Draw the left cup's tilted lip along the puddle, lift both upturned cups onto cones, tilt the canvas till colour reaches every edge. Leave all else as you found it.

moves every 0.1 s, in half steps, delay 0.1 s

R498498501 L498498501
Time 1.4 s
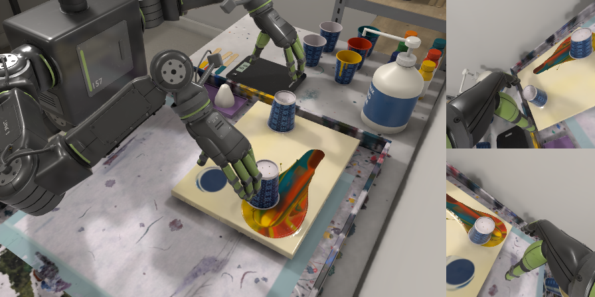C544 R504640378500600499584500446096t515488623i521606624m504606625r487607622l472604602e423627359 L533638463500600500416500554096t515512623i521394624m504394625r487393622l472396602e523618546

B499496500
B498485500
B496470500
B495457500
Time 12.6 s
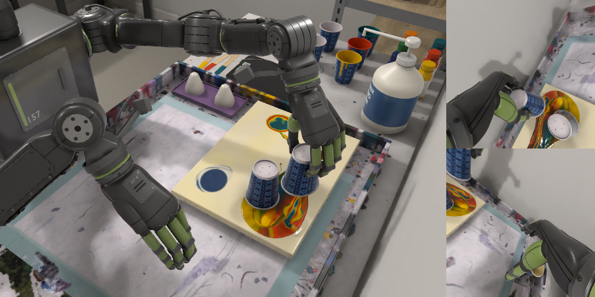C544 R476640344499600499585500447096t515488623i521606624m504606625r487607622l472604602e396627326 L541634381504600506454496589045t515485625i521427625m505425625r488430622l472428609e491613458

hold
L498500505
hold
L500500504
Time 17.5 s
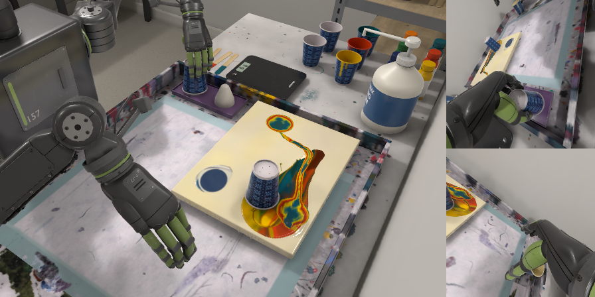C544 R476640345499600499585500447096t515488623i521606624m504606625r487607622l472604602e396627326 L480664504500600500479500598053t516489624i521422626m505420625r488428622l472425609e417624569

L498432496t499513500i500484500m500486500r500484501l500480498
L500414491t499509500r500484500e530500501
L510422466i500494499r500489499
L523444438
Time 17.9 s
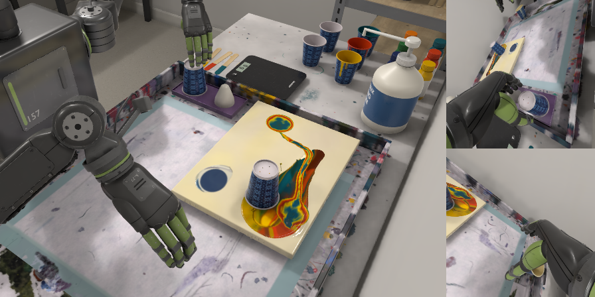C544 R476640345500600499585500447096t515488623i521606624m504606625r487607622l472604602e396627326 L480651504500600500478500598077t515500625i521408626m505408625r487412623l472407608e420624569

L533470417
L537490404
L537498399
L537500399
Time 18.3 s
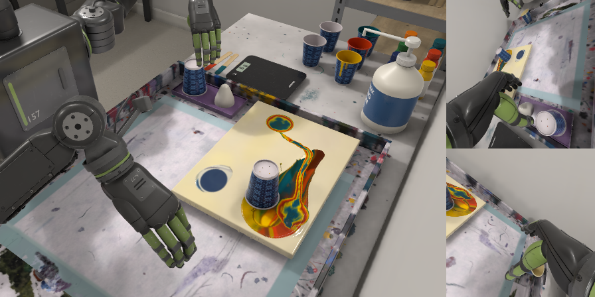C544 R476640345499600499585500447096t515488623i521606624m504606625r487607622l472604602e396627326 L487644487500600501479499598078t515500624i521407625m505407625r487406621l472405607e442621565

L536500400497498499500
L536498400
L536498402
L536498402e594520416
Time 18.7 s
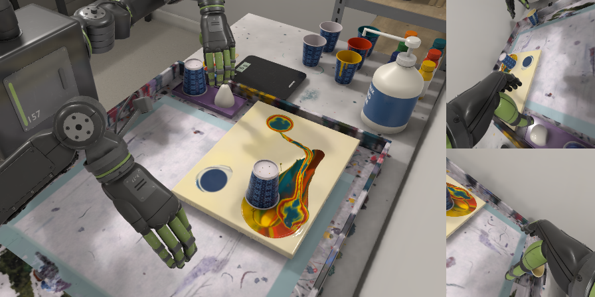C544 R477640345499600499585500447096t515488623i521606624m504606625r487607622l472604602e396627326 L495644465499600500478500598078t515500624i521407625m505407625r487406621l472405607e468625553

L534498401e581510411
L534498401e569508408
L535498403
L536498402
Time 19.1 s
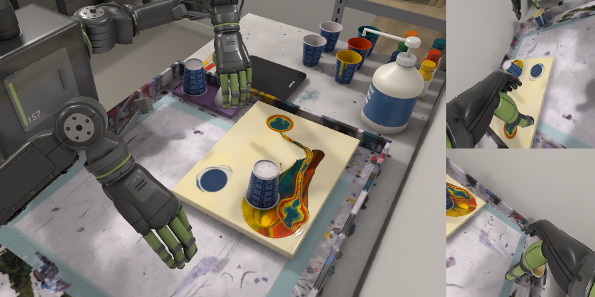C544 R477640345499600499585500447096t515488623i521606624m504606625r487607622l472604602e396627326 L504644443500600500478500598078t515500624i521407625m505407625r487406621l472405607e486629532

L535500403500500500500
L535500403
L535498405
L535498405
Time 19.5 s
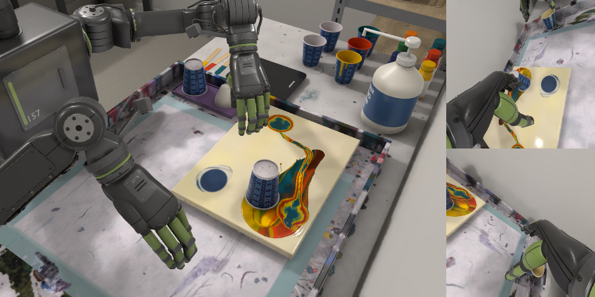C544 R477640345499600499585500447096t515488623i521606624m504606625r487607622l472604602e396627326 L513644422499600500478499598078t515500624i521407625m505407625r487406621l472405607e496629510

L535498407
L532500415
L525498437
L517498458
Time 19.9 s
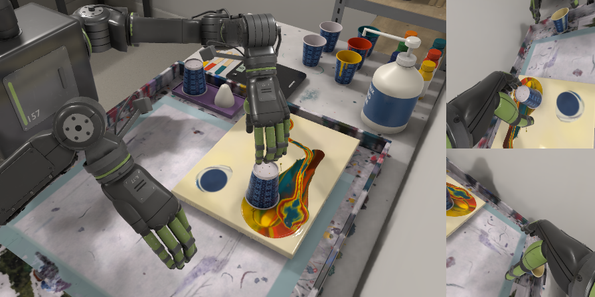C544 R476640345499600499585500447096t515488623i521606624m504606625r487607622l472604602e396627326 L521645401499600501478499598078t515500624i521407625m505407625r487406621l472405607e499628489

L508498480
hold
hold
hold
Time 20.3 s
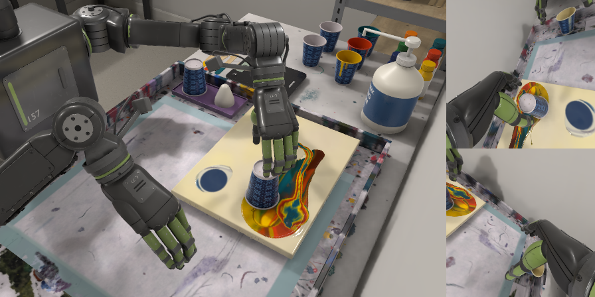C544 R476640345499600499585500447096t515488623i521606624m504606625r487607622l472604602e396627326 L523645395500600500478500598078t515500624i521407625m505407625r487406621l472405607e499627483

L501514502e502502504
L501532502
L501544502
L500548500t500495500i500506500m499505500r500506500l500504502
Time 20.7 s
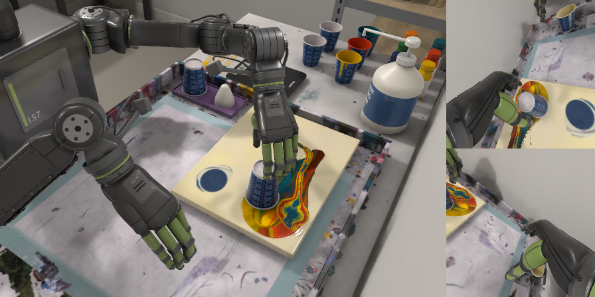C544 R476640345499600499585500447096t515488623i521606624m504606625r487607622l472604602e396627326 L523648395500600500478500598078t515500624i521407625m505407625r487406621l472405607e499628485

L498546501
L498536501t500495500m500505500
L498518501t500498500i500502500m500501500l500502501
Lt500493500i499504500m500502500
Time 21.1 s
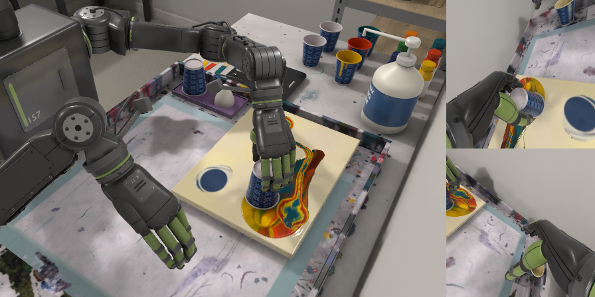C544 R476640345499600499585500447096t515488623i521606624m504606625r487607622l472604602e396627326 L524658395500600500478500598069t515496624i521412625m504411625r487411621l472409609e499634486

Lt500499500i499500500m500501500
Lt500496500i500506500m500505500r500505500l500504500
Lt500496500i500506500m500505500l500504500
Lm500505500r500505500l500503500
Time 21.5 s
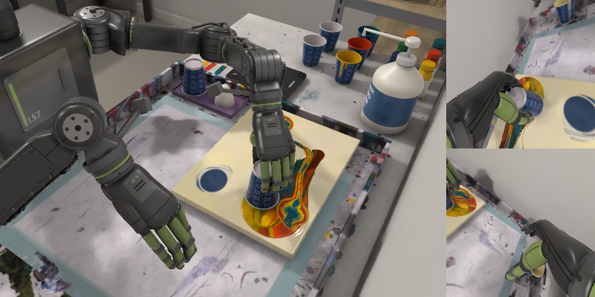C544 R476640345499600499585500447096t515488623i521606624m504606625r487607622l472604602e396627326 L523659395500600500478500598063t515492624i521415625m504413625r487413621l472411609e499634487

Lt500496500i500505500m500505500r500505500l500499499
Lt500496500i500505500m500505500r500505500l499497498
Lt500501500m500505500r500505500l499496498
Lt500499500i500500501m501500500r500506500l499492498
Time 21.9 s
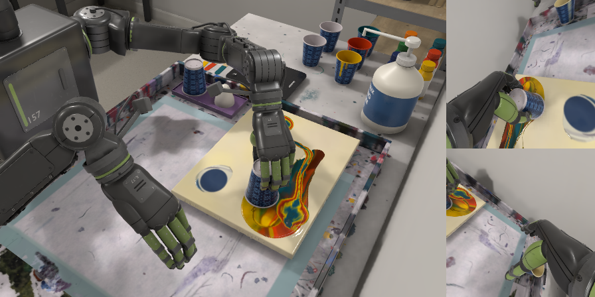C544 R476640345499600499585500447096t515488623i521606624m504606625r487607622l472604602e396627326 L524659395500600500478500598053t515489625i521421625m504419625r488419621l473418611e499634487

Lt500493500i500501500m500500499
Lt500489499i500502500
Li500504499m500501500
Li500506499m500504500r500502500
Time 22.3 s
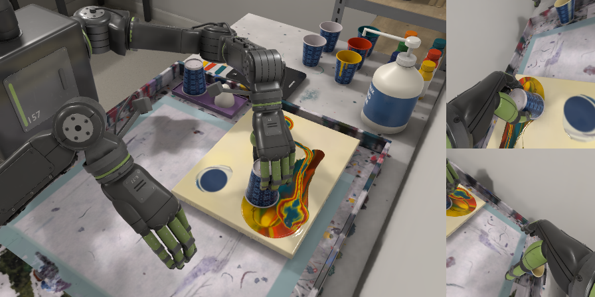C544 R476640345499600499585500447096t515488623i521606624m504606625r487607622l472604602e396627326 L524659395500600500478500598052t515487625i521421626m504419625r488425621l472410609e499634487

Li500507499m500505500
hold
Lt501492500
hold
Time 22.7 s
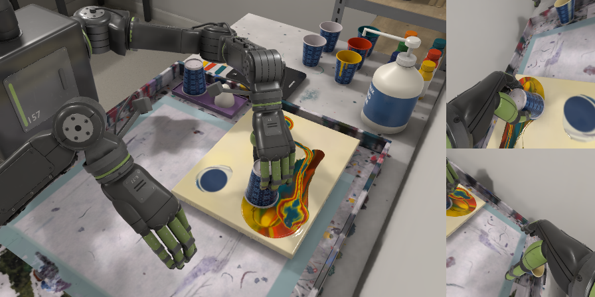C544 R476640345499600499585500447096t515488623i521606624m504606625r487607622l472604602e396627326 L524659395500600500478500598050t515486624i521423625m504421625r488427621l472410609e499634486

hold
hold
hold
L498490501
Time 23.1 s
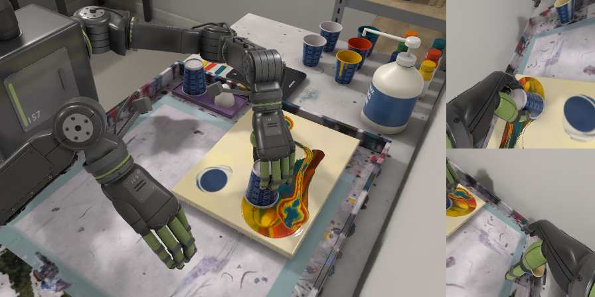C544 R476640345499600499585500447096t515488623i521606624m504606625r487607622l472604602e396627326 L524659395500600500478500598048t515486625i521423625m504421625r488427621l472410609e499634486

L498482501
L497478499t501491499i500506500m500504500r500502500
L497480499
L498480501
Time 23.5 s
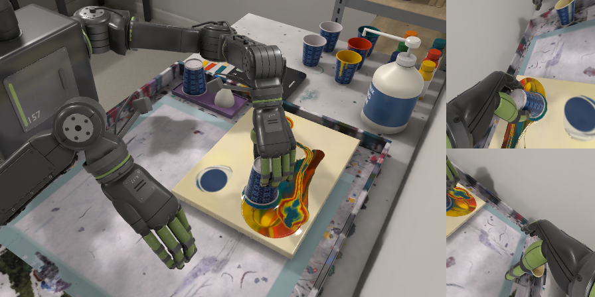C544 R476640345499600499585500447096t515488623i521606624m504606625r487607622l472604602e396627326 L524656395500600500478500598048t515485625i521423625m504421625r488427621l472410609e499633486

L498480501
L498478501
L496478502
L496480502
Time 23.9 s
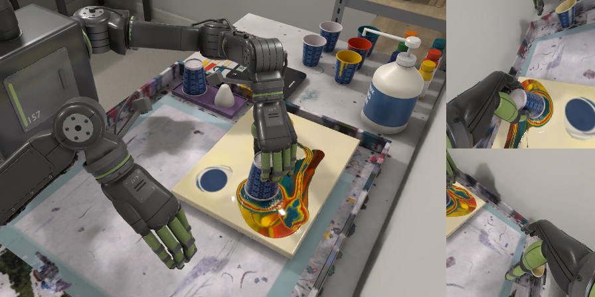C544 R476640345499600499585500447096t515488623i521606624m504606625r487607622l472604602e396627326 L524652395500600500478500598047t516485625i521424626m504422626r488429621l472410609e499631485

L498480501
L498480501
L498480501
hold
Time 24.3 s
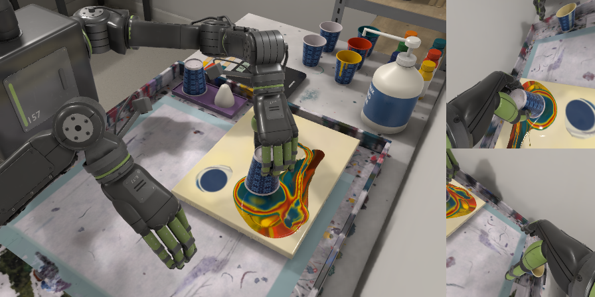C544 R476640345499600499585500447096t515488623i521606624m504606625r487607622l472604602e396627326 L523648395500600500478500598047t516485625i521424626m504422626r488429621l472410609e499629484

hold
hold
hold
R502500504503506501500t500505501i500495501m500494500r500494500l500496502 L495496521500496500500
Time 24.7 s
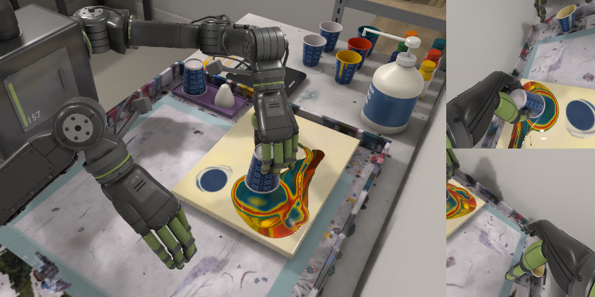C544 R476640345499600499585500447096t515488623i521606624m504606625r487607622l472604602e396627326 L523647395500600500478500598047t516485625i521424626m504422626r488429621l472410609e499628484

R506500508507512501500t500512501i500488501m500488500r500488500l500491505 L490494543500490500500
R512502514511520499500i500486501m500488500r500488500l500492504 L485494570500484500500e500498572
R515504517513526500500t500513500i500488500m500488500r500488500l500494503 L482494589500480500500
R517506521516530501500t500512500i500489500m500488500r500488500l501492503e525490514 L479492602500476500500
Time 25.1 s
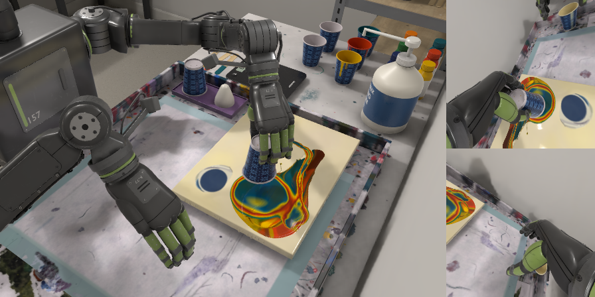C544 R478640346500600504579503439082t515498624i521594626m504596625r488596622l472597606e399627327 L522647403500600500471500596047t516485625i521424626m504422626r488429621l472410609e499628493

R519506520516530501500t500513500i500489500m500488500r500488500l501492503e522478514 L478492605500474500500
R518508518518530500500t500512500i500489500m500488500r500488500l501490502e520476513 L476492605500474500500t499492499
R518508518518532500500t500506500i500498500m500499500r500495500l500492500e520478514 L476494605501476502500
R518506518518532500500t501518498i500492499m500496499r500496500l500492500e518480514 L476494605501476502500
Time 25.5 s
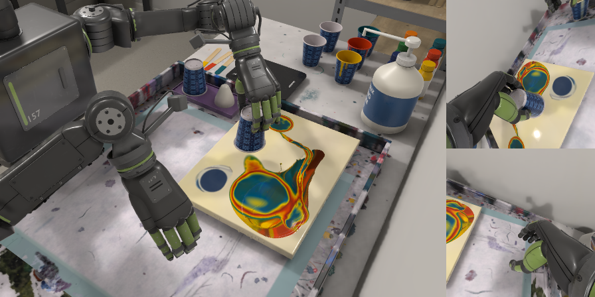C544 R483642351501598517563513424054t515512624i521581626m504582625r488582622l473588610e403623330 L517645426501600499453501588046t516485625i521424626m504422626r488429621l472410609e494628516

R518504518518532500500t500501500i500498500m500499500r500498500e521480516 L476492605501474502500
R517506516519532502500t501513498i500490499m500493499e519488515 L475490604500474500500
R515510517517530503500t499494500i500501500m500497500l500499500e519492515 L475494604502476499500
R516506519516530501500t500495500e520488517 L475492604503476501500
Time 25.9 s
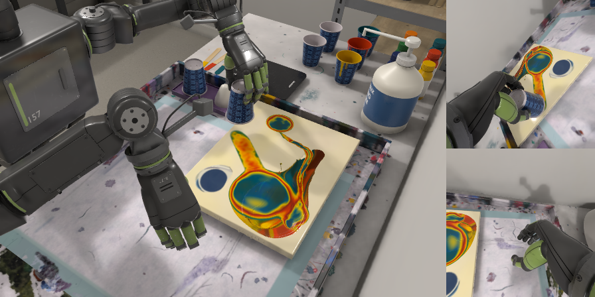C544 R487644355506595530543525413041t515521624i521575625m504578625r488578622l473580610e408620333 L512645450500600499437501578046t515485625i521424626m504422626r488429621l472410609e483627537

R516506519518532500500e522494518 L476494605501476502500
R515508517518532500500e519502515 L476494605500476500500
R516508519518532500500e520492517 L474496602502476499500
R517508516518532500500e517490516 L479512588503478501500
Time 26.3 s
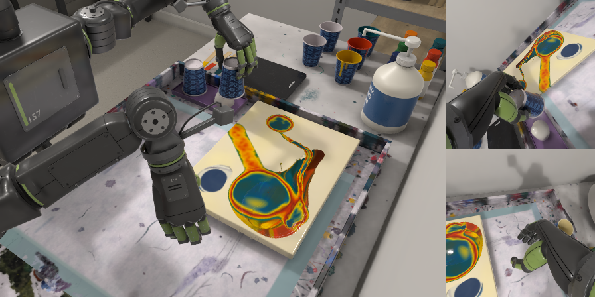C544 R492646360514591540521537409045t515517624i521577625m504576625r488578622l473580609e412618337 L507644473500600499423501564046t515485625i521424626m504422626r488429621l472410609e464624555

R517508516518530500500e520498517 L483528571501482502500t501492499
R518508518518530500500 L490548538500490500500
R516508519518532500500 L496564511
R516508519516532501500 L500564500
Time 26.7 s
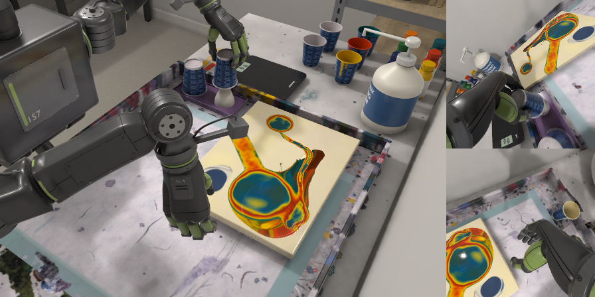C544 R496648365524585547499549413045t515517624i521577625m504576625r488578622l473580609e416618340 L503650488500600499416500554046t515485624i521424626m504422626r488429621l472410609e445623564

R516510519517532503500 L501554497
R516508519519532502500 L500540500
R516508519518530500500e511504513 L498528501
R514508520518530500500e510494511 L497514499
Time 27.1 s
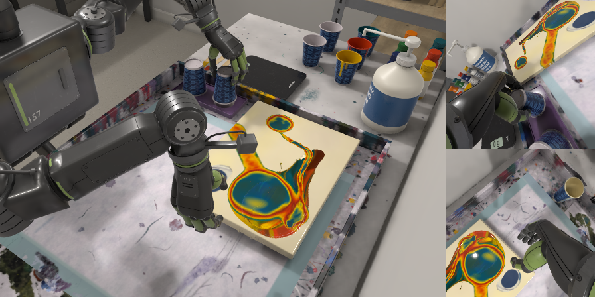C544 R501650369535579551477560423045t515517624i521577625m504576625r488578622l473580609e420620344 L503663489500600500416500554046t515485624i521424626m504422626r488429621l472410609e442621565

R514510520518530500500
R516526519515528499500
R514544520512522501500
R509546513507512501500
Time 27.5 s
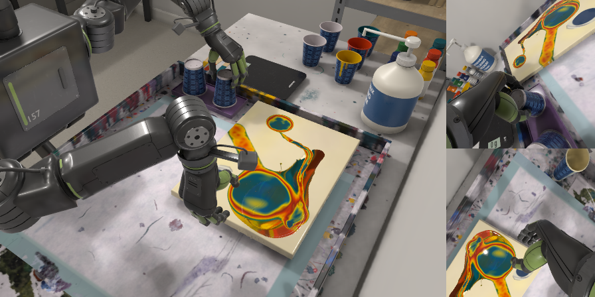C544 R505654374547572551461569439045t515517624i521577625m504576625r488578622l473580609e422621346 L503664488500600499416500554047t516485624i521424626m504422626r488429621l472410609e441620565

R504540507
R499522503
R497506499
hold
